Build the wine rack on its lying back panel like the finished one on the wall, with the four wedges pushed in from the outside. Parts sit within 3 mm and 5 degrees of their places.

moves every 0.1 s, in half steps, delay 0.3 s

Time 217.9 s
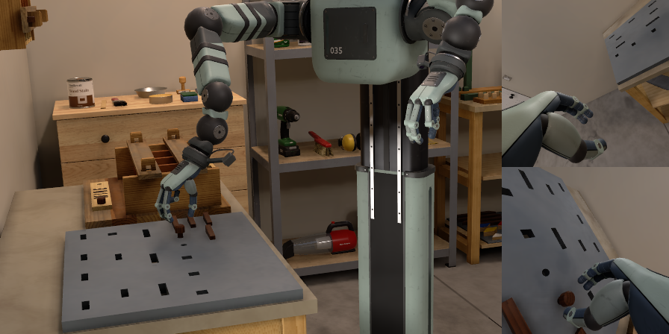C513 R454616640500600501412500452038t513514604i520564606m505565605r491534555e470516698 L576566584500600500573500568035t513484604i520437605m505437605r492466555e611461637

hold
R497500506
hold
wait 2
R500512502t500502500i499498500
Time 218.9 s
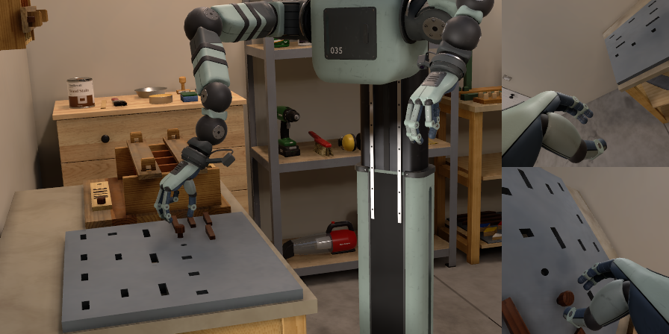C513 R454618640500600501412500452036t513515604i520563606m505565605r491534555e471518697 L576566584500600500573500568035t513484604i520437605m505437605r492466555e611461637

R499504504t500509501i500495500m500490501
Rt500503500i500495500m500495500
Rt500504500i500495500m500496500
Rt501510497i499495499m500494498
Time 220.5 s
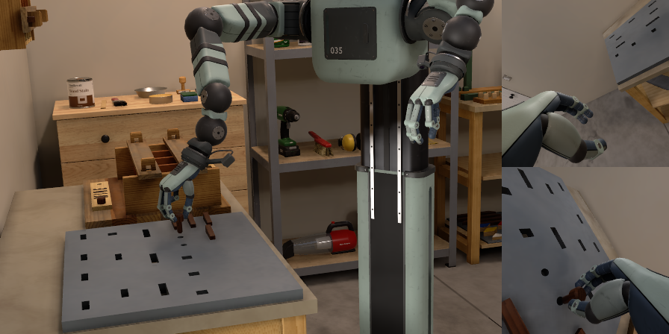C513 R454615640500600500412500452015t513526604i520554605m505553605r491534549e470514698 L576566584500600500573500568035t513484604i520437605m505437605r492466555e611461637

R500498502
R502494502
R502474502
R499448504
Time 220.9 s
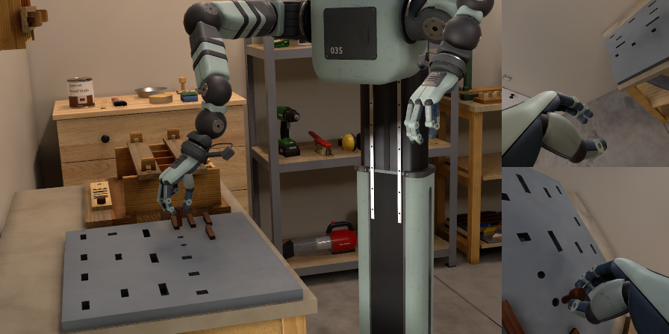C513 R453613640500600501412500452015t513526604i520554605m505553605r491535548e470514698 L576566584500600500573500568035t513484604i520437605m505437605r492466555e611461637

R499420504e492452517
R501406508e491444525
R493402519
R481410536
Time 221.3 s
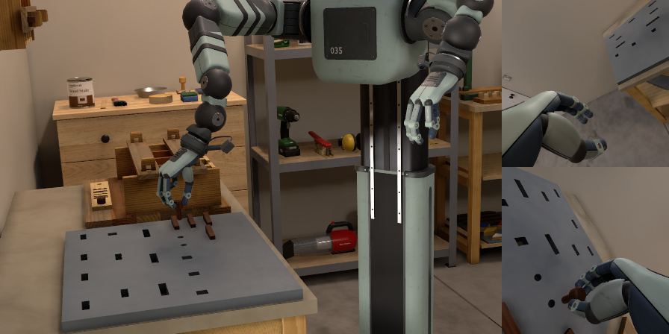C513 R453605640500600500412500452015t513526604i520554605m505553605r491536547e469506701 L576566584500600500573500568035t513484604i520437605m505437605r492466555e611461637

R468432558500500502500
R459456577
R452476588
R449488592
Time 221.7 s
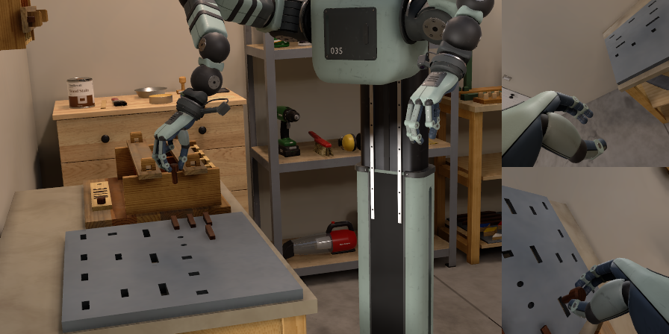C513 R451587644500600500412500453015t513526604i520554605m505553605r491536547e466495708 L576566584500600500573500568035t513484604i520437605m505437605r492466555e611461637

R451496592
R451500590e470514601
R452500588e476522604
R450498590e488518605
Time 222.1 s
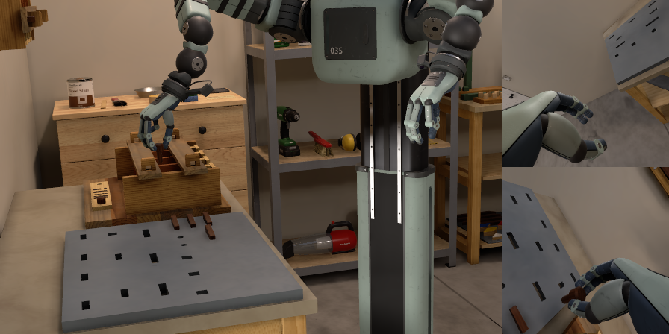C513 R441580662499600500412499453015t513526604i520554605m505553605r491536547e459490727 L576566584500600500573500568035t513484604i520437605m505437605r492466555e611461637

R451498590500500502500
R451500590
R451500590
R452498588
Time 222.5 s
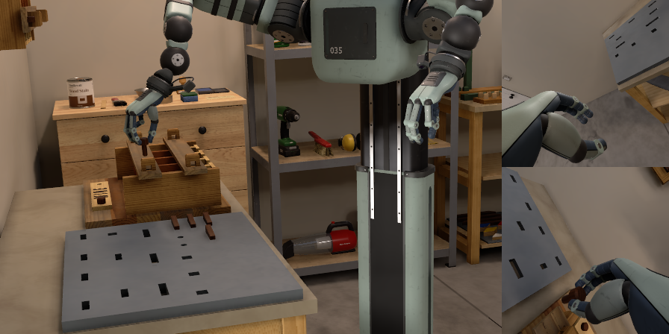C513 R428580684499600500412499453015t513526604i520554605m505553605r491536547e454494756 L576566584500600500574500568035t513484604i520437605m505437605r492466555e611461637

R450498588500500502500
R450498588
R452500588500500502500
R451500590e538606560
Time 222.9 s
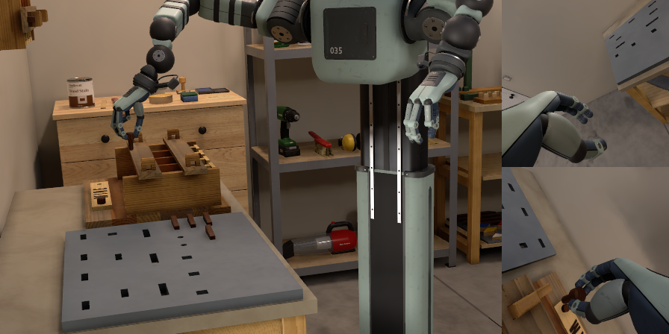C513 R418580701499600500412499453015t513526604i520554605m505553605r491536547e456502774 L576565584500600500574500568035t513484604i520437605m505437605r492466555e611461637

R451500592
R453500595
R453500591
R454502589
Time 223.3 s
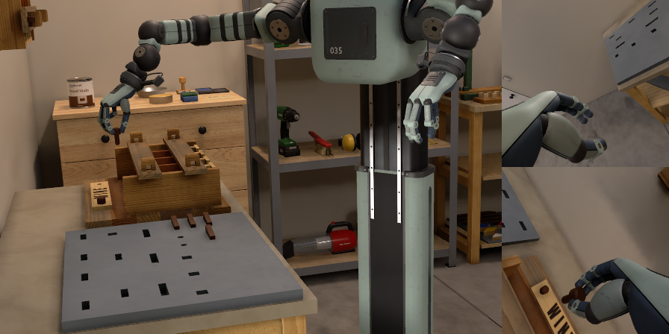C513 R405580723498600499412498453015t513526604i520554605m505553605r491536547e465529793 L576565584500600500573500568035t513484604i520437605m505437605r492466555e611461637

R452504588500500502500
R452512586
R460528575
R466540560
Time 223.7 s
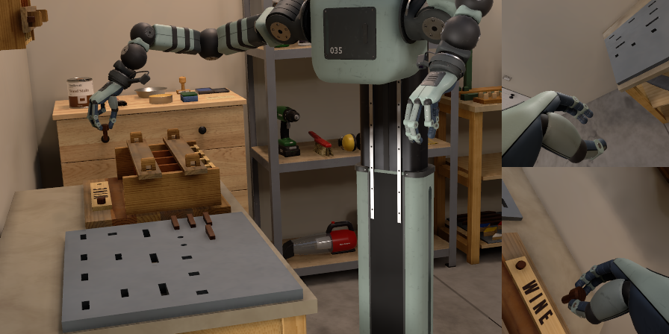C513 R394581743498600499412498453015t513526604i520554605m505553605r491536547e469534797 L576566584500600500573500568035t513484604i520437605m505437605r492466555e611461637

R479556539e497508494
R489566523e497514492
R497572510e495518489
R502574500e493510489
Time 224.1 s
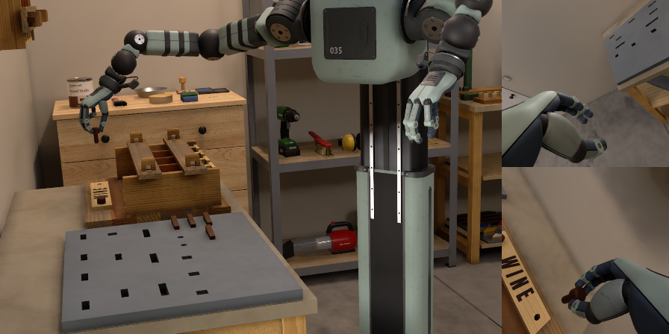C513 R385587758497600499412497453015t513526604i520554605m505553605r491536547e469534797 L576565584500600500573500568035t513484604i520437605m505437605r492466555e611461637

R504568497498500500500e491504489
R502556498
R502530498
hold
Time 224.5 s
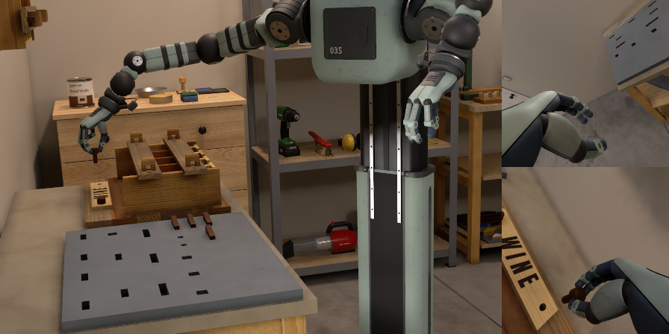C513 R384603761497600500412497453015t513526604i520554605m505553605r491536547e469537795 L576565584500600500573500568035t513484604i520437605m505437605r492466555e611461637

hold
R506498501
hold
R504500501
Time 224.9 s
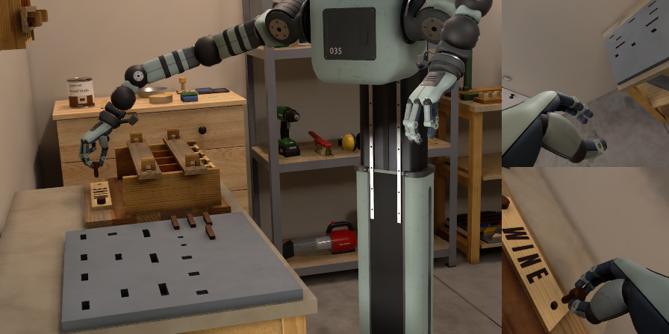C513 R383611761497600499412497453015t513526604i520554605m505553605r491536547e467538793 L575566584500600500573500568035t513484604i520437605m505437605r492466555e611461637

R504512503
R507524505500500502500t500513496m500493497r500501499
R508524503
R506518501
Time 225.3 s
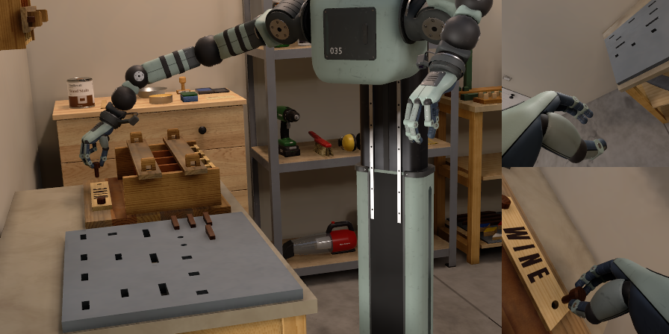C513 R384611761497600499412497453015t513526604i520554605m505553605r491536547e468538793 L576565584500600500573500568035t513484604i520437605m505437605r492466555e611461637

R504512501
R504510501500502500500
R504506501
R502500500
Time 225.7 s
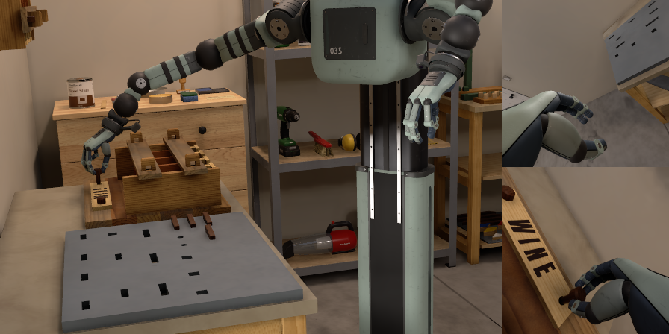C513 R384616762496600499412496453015t512526604i520554605m505553605r491537547e468541792 L576565584500600500573500568035t513484604i520437605m505437605r492466555e611461637

hold
hold
hold
hold
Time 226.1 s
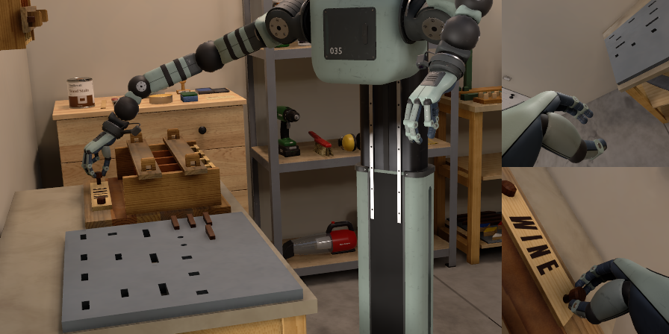C513 R384618762497600499412497453015t512526604i520554605m505553605r491537547e468542792 L576566584500600500573500568035t513484604i520437605m505437605r492466555e611461637

R506496501
R506496499
hold
R504496501
hold
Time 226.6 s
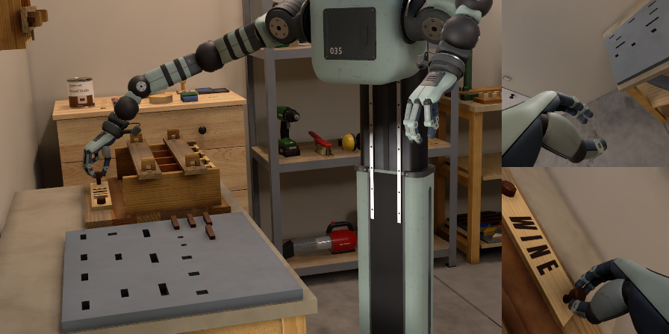C513 R385618762497600499412497453015t512526604i520554605m505553605r491537547e468542792 L576566584500600500573500568035t513484604i520437605m505437605r492466555e611461637

hold
R504502501498500500500
R502508500
R502512500
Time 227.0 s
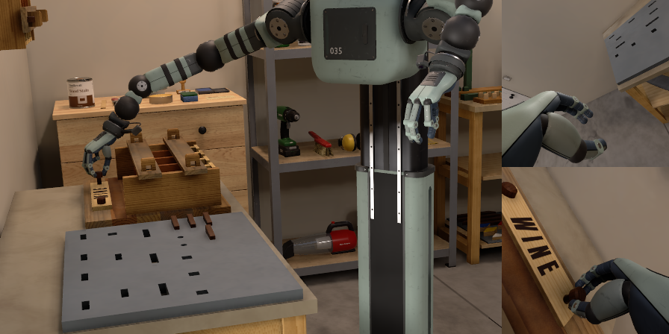C513 R385618761496600499412497453015t512526604i520554605m505553605r491537547e468542792 L576565584500600500573500568035t513484604i520437605m505437605r492466555e611461637

R502512500t502513496i498493498
R504516503
R504518501
R504510501
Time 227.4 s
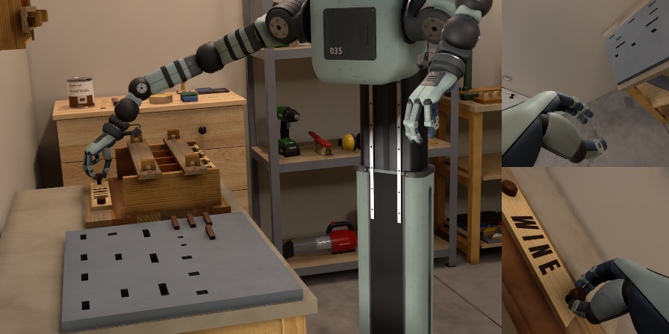C513 R385620761497600498412496453015t512526604i520554605m505553605r491537547e468543791 L576565584500600500573500568035t513484604i520437605m505437605r492466555e611461637

hold
hold
hold
Rt500507498i500496499m500496498
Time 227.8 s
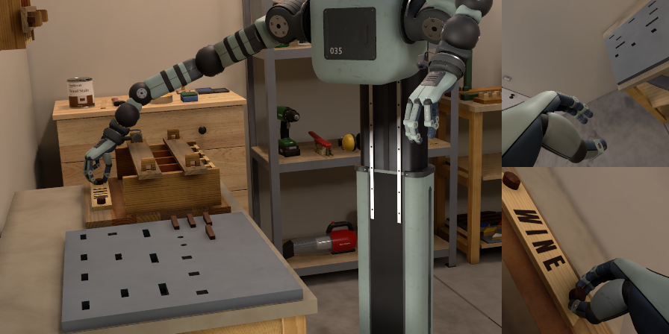C513 R385623762497600498412496453015t513526604i519554605m505553605r491537547e468545790 L576565584500600500573500568035t513484604i520437605m505437605r492466555e611461637

R504496501t499500500i500499500m500499500
Rt500499500i500501500m500501500
hold
Rt500499500i500501500m500501500
R502492500i500501500m500501500
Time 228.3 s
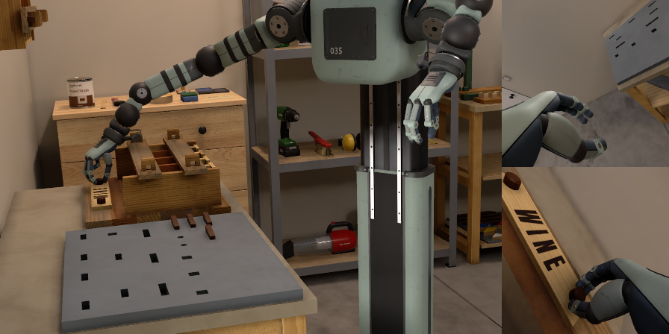C513 R385623762497600499412496453016t513525604i519554605m505553605r491537547e468545790 L576566584500600500573500568035t513484604i520437605m505437605r492466555e611461637

R502472502t500495500i500505500m500506500
R503446504t500492500i500509500m500510500r500499504e505472521
R505420505t500492500r500497505e508458529
R506402501r500499505e508456529
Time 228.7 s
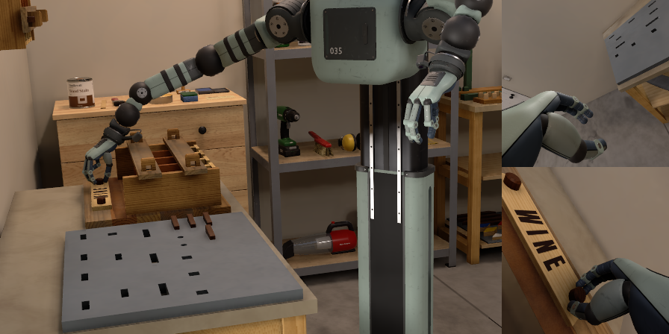C513 R385622762497600499412497453019t513523604i519556605m505555605r491537547e468545790 L576565584500600500573500568035t513484604i520437605m505437605r492466555e611461637

R514400488t500497500r500499504e515472526
R524406473500502500500t500504500i501498500m500498500r500499504
R536422454502504502500t500506500i500496500m500495500
R549444436502504500500t500505500i500495500
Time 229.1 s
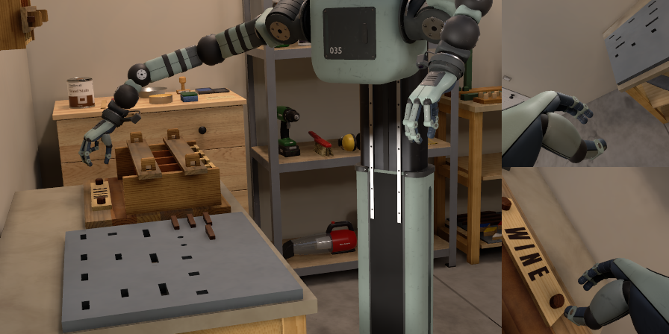C513 R385604761497600498412496453037t512515604i519564605m505565605r491535552e471536797 L576565584500600500573500568035t513484604i520437605m505437605r492466555e611461637

R557468425500504500500t500504500i500495500m500495500
R562484417500506500500t500502500i500499500m500499500
R562494417500506498500t501512497i500495499m500494498r500501499
R562496416498504498500t500501500i500498500m500498500r500500501e478488481
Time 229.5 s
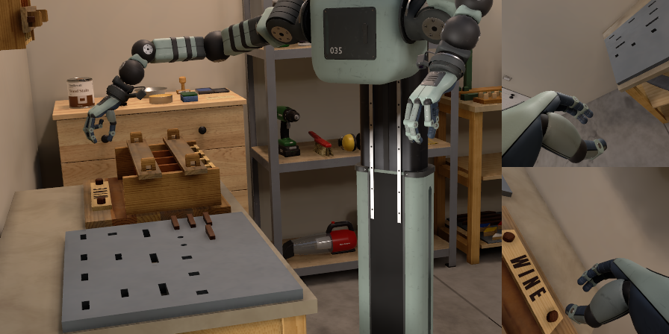C513 R393591751497600499411497455029t512520604i520561605m505561605r491533555e473536800 L576565584500600500573500568035t513484604i520437605m505437605r492466555e611461637

R562498417498504500500t501507498i500496499m500496499r501500500
R562496417500504500500t500495502i500501501m500501501r500500501
R564496416500506498500t500496501
R564498418498506498500
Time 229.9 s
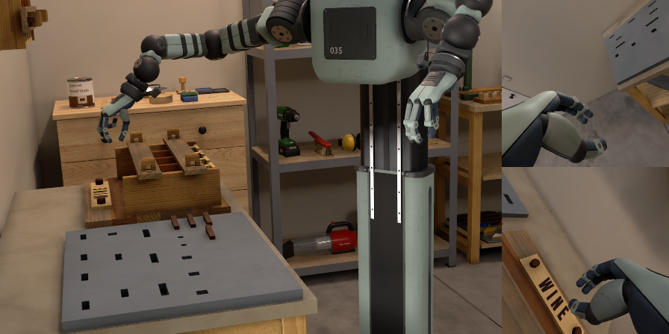C513 R406589733497600499409497459017t513527603i520556605m505556604r491534555e471534798 L576565584500600500573500568035t513484604i520437605m505437605r492466555e611461637

R561498419500506498500
R561498421500506498500e454394377
R561498419498506498500
R562498417498506498500
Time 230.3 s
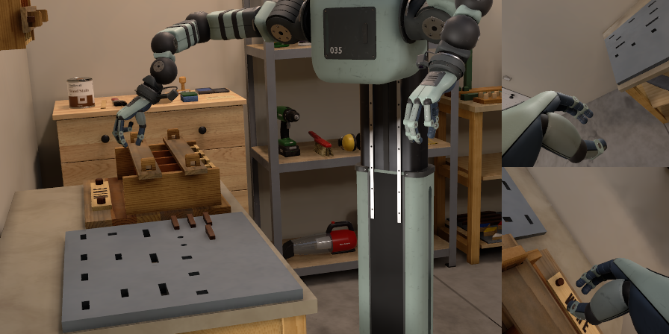C513 R420589713497600500407497463022t513522604i520558606m505557605r491534556e457510780 L576566584500600500573500568035t513484604i520437605m505437605r492466555e611461637

R562498417
R562498417500506500500
R562496417500506500500e516484367
R562496417500506500500
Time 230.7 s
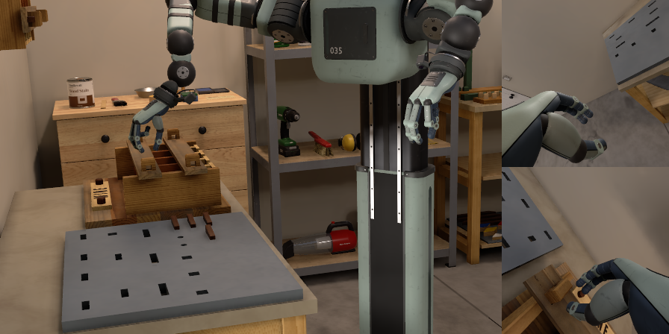C513 R432589696498600500406498466023t513522604i520558606m505557605r491534556e453498758 L576566584500600500573500568035t513484604i520437605m505437605r492466555e611461637

R559498419500506498500
R559498419500506498500
R559498419500506500500
R559502419498506500500e561502403
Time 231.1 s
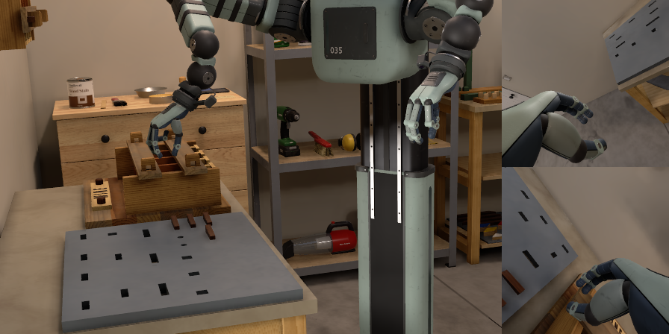C513 R446589678499600500405499470023t513522604i520558606m505557605r491534556e456494729 L576566584500600500573500568035t513484604i520437605m505437605r492466555e611461637

R557512421e564510412
R555524425500504500500e559528421
R545548437500504500500
R532572454500504500500
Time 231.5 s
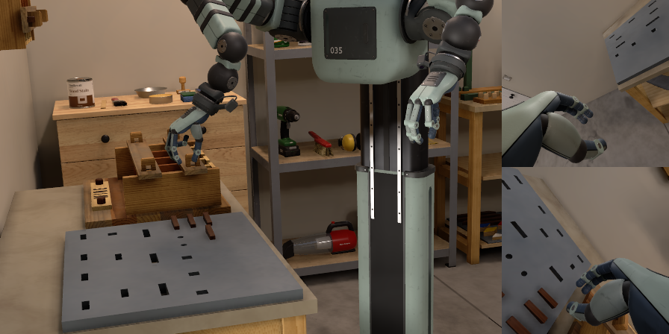C513 R459590659499600500403499474023t513522604i520558606m505557605r491534556e468494706 L576566584500600500573500568035t513484604i520437605m505437605r492466555e611461637

R517588476
R505592495
R498580502
R497562504
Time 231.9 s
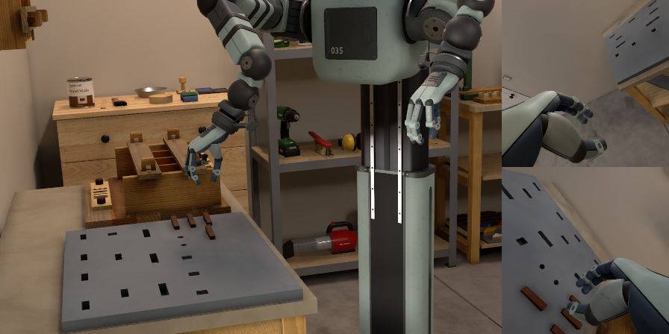C513 R470603644500600500403500477023t513522604i520558606m505557605r491534556e481508689 L576566584500600500573500568035t513484604i520437605m505437605r492466555e611461637

R499532504
hold
R499500504
hold
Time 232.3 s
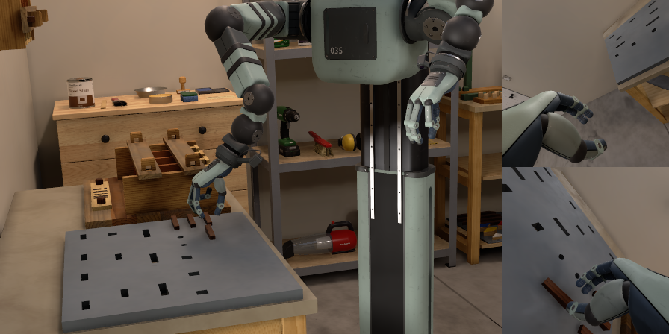C513 R470619644500600500403500477023t513522604i520558606m505557605r491534556e483518687 L576566584500600500573500568035t513484604i520437605m505437605r492466555e611461637

hold
hold
R497498504
R497498504
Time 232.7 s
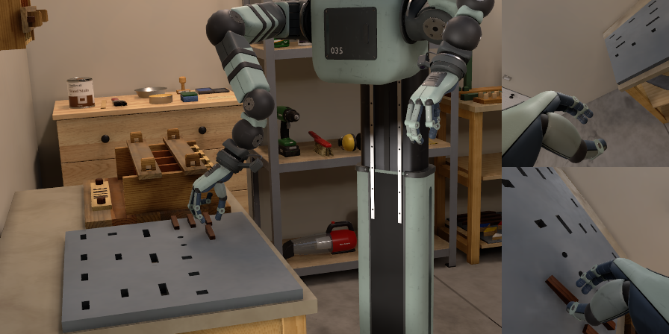C513 R470619644499600500403499477023t513522604i520558606m505557605r491534556e483518687 L576566584500600500573500568035t513484604i520437605m505437605r492466555e611461637

R497498504
hold
R499500504
hold
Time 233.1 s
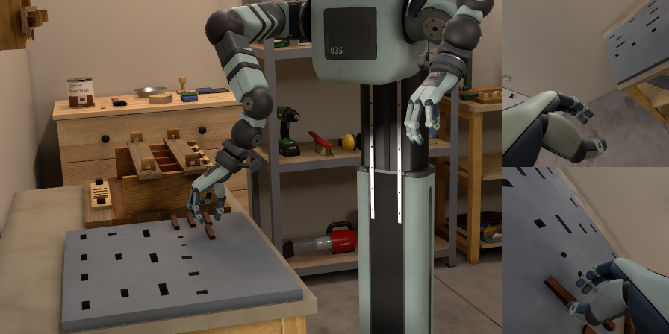C513 R470619644499600500403499477023t513522604i520558606m505557605r491534556e483518687 L576566584500600500573500568035t513484604i520437605m505437605r492466555e611461637

R499506504500500498500
R502522502
R502534502t500503500i500496500m500497500
R500526502t500505500i500494500m500495500
R498514502t500505500i500493500m500495500
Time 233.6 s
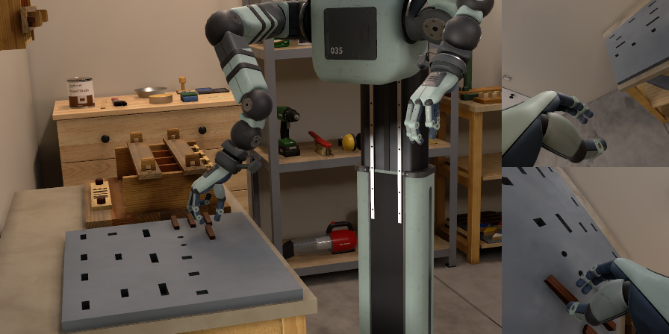C513 R470622644500600500403500477023t513522604i520558606m505557605r491534556e483520687 L576566584500600500573500568035t513484604i520437605m505437605r492466555e611461637

Rt500504500i500494500m500495500
R499500504t500504500m500496500
Rt500506499i500496499m500497499
Rt501516494i498491496m500493496r500500498
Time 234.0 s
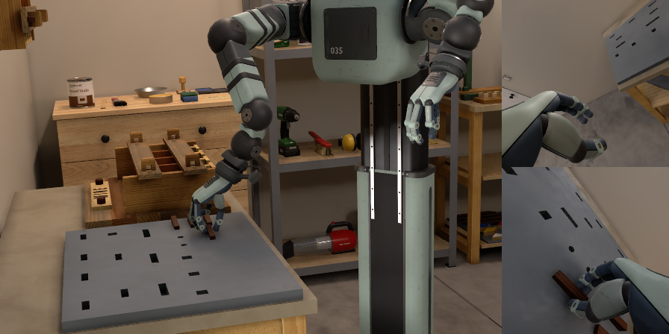C513 R470626644500600500403500477013t513526604i520551606m505552605r491534556e484523687 L576566584500600500573500568035t513484604i520437605m505437605r492466555e611461637

Rt502522491i498488495m499490495
R500496502t502518492i498490496m499492496r500500497
R500486502t502518493
R499478504t502517494r500500498
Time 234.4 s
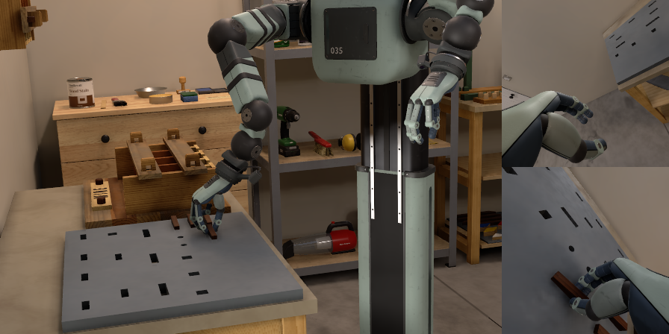C513 R470626644500600500403500477007t513529604i520549605m505549605r491534555e484523687 L576566584500600500573500568035t513484604i520437605m505437605r492466555e611461637

R499474504r500500498
R500472502t502516494r500500498
R500470502t502515494i499491497m500493497r500500498
R500474502t502514495i499492497r500501498
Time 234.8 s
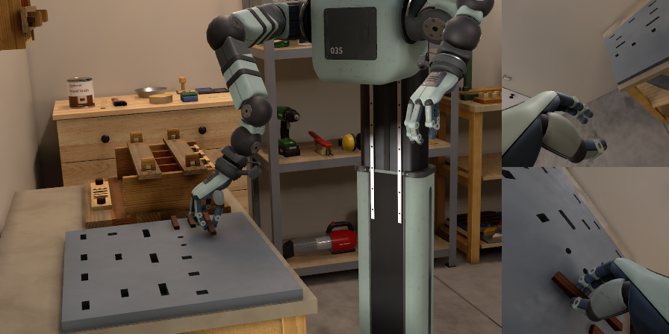C513 R470622644500600500403500477007t512529604i520549605m504549604r491534552e483520687 L576566584500600500573500568035t513484604i520437605m505437605r492466555e611461637

R501486504r500501498
R499494504m500494497r500501498
Rt502513495r500501498
Rm500494498
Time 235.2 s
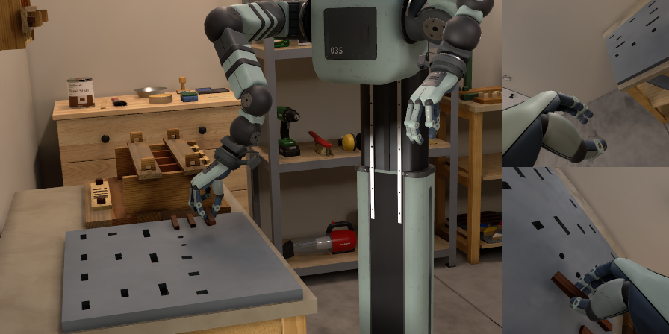C513 R470617644500600500403500477007t512529604i520548605m505549605r491535549e482516688 L576566584500600500573500568035t513484604i520437605m505437605r492466555e611461637

R500490502r500501499
R500468502t502515494i498492497m500493497
R501442504500498500500t502516495e488462511
R501418508500490500500e479440523
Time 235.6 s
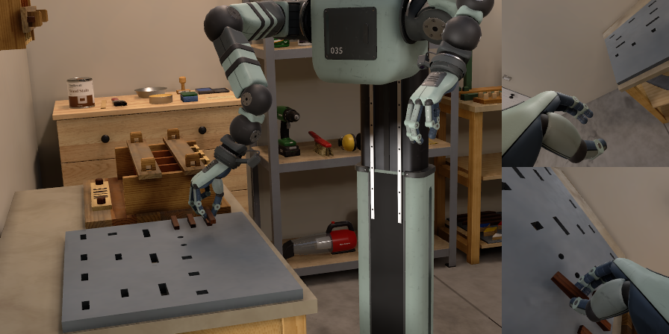C513 R470616644500600500403500477007t512529604i520548605m505549605r491536547e482515688 L576566584500600500573500568035t513484604i520437605m505437605r492466555e611461637

R498416516500478500500i499491497
R494434527500458500500t502515494i499492497
R495458538500442500500t502513495m499494497
R495478540500438500500t502512496i498493498m499495498
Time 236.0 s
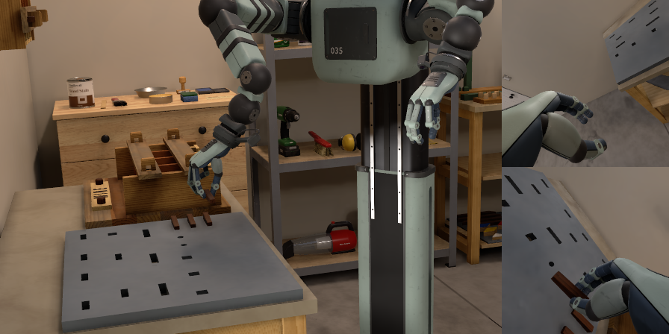C513 R469601645500600500405500469007t512529604i520548605m506549605r491536547e478503693 L576566584500600500573500568035t513484604i520437605m505437605r492466555e611461637

R493490537500438498500
R493496537500436498500t502513496
R495498538500436500500
R495500536498436500500
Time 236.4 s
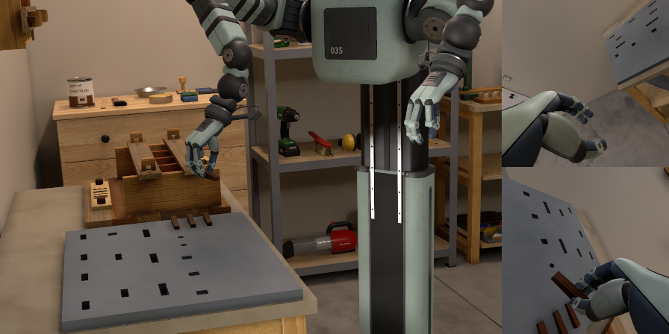C513 R468595653500600501428501430007t513529604i520549606m505549605r491536547e466493709 L576566584500600500573500568035t513484604i520437605m505437605r492466555e611461637

R495500536498436500500t502511496i499493497
R495498536500436500500m500496498e473512577
R495498534500436500500t502510497i499494498e482514562
R494500531500436500500t502511496
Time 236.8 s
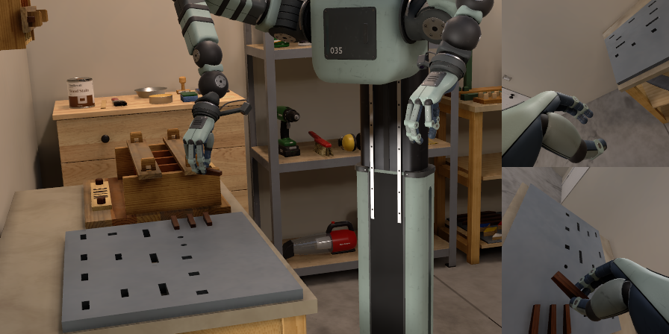C513 R466595660500600500463500407007t513529604i519549606m505549605r491536547e458493725 L576566584500600500573500568035t513484604i520437605m505437605r492466555e611461637

R494500531500436500500t502514495i499492497m500494497
R494498531500436500500m500494498
R492498529500436500500
R492500529500436500500
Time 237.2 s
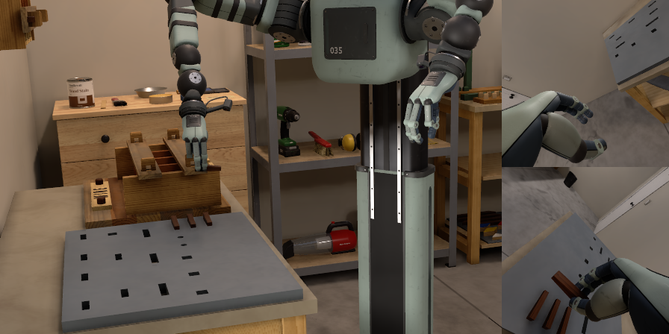C513 R464595668500600500517500401007t513529604i520549606m505549605r491536547e454495740 L576566584500600500573500568035t513484604i520437605m505437605r492466555e611461637

R492500529500436502500
R492500529502438502500
R494500527502438500500
R494500527502438500500
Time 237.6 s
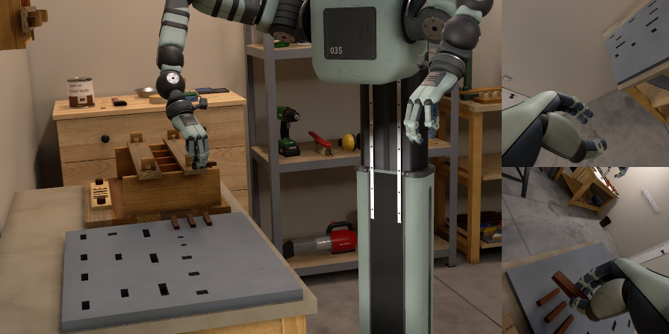C513 R462595673500600500556500417007t513529604i520549605m505549605r491536547e454494741 L576566584500600500573500568035t513484604i520437605m505437605r492466555e611461637

R492500527500438500500t501513496
R490500527500438500500
R493504523502444500500
R496512518502456502500
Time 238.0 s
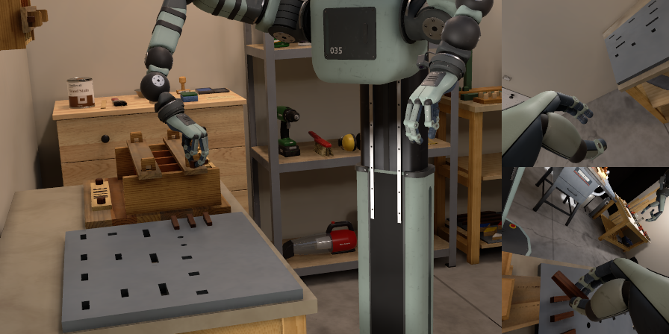C513 R460595680499600500591501458007t513529604i520549605m505549605r491536547e456493731 L576566584500600500573500568035t513484604i520437605m505437605r492466555e611461637

R498514514500472502500t502512496i499494498m500495498
R499508508500488500500t501511496m500496498
hold
R502498502t501510497
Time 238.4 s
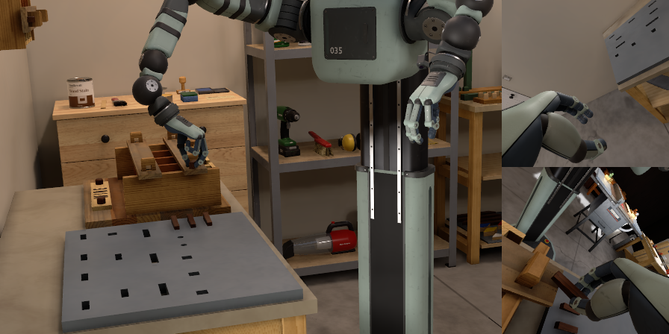C513 R459597683498600500600502491007t513529604i520548605m505549605r491536547e459493722 L576566584500600500573500568035t513484604i520437605m505437605r492466555e611461637

Rt502511497m499495498
Rt502512496
hold
R504500501
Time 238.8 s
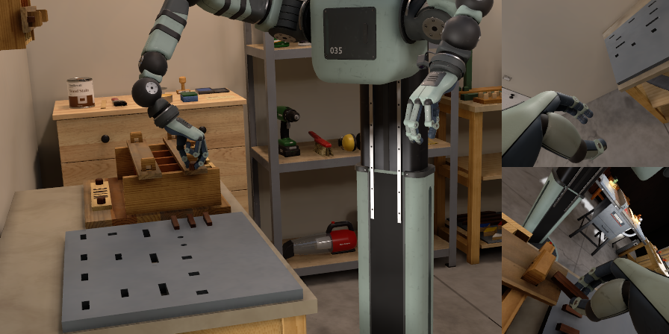C513 R458597684498600500600502492008t513529604i520549605m506549605r491536547e459494721 L576566584500600500573500568035t513484604i520437605m505437605r492466555e611461637

R504500501
hold
hold
R498502512499496494500
